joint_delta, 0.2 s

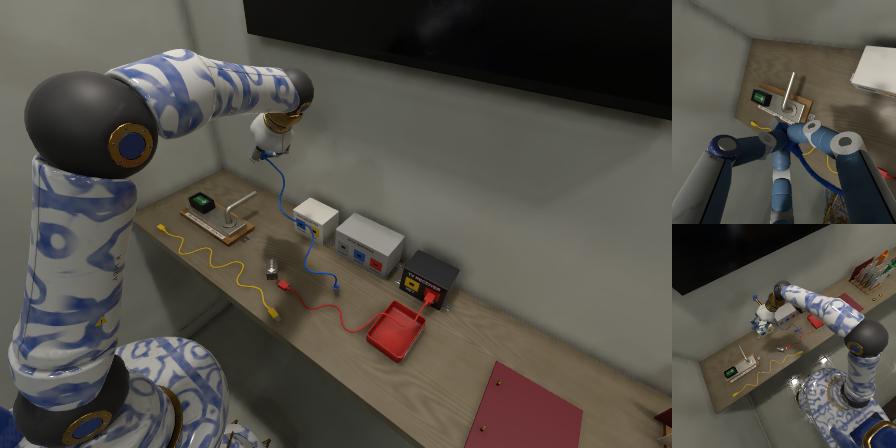R joints 8 21 19 86 35 60 100, 570 210 331, 17 63 -76, -20 -73 -65, 5, tips 0 -5 143, 13 5 145, -12 4 146. Torso joints 494. Base. Camera 127 -352 705, 61 46 -65, 62 -79 2

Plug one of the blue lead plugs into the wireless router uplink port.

R444490495583476386556507t500501500i468493478m532494477 B500500500
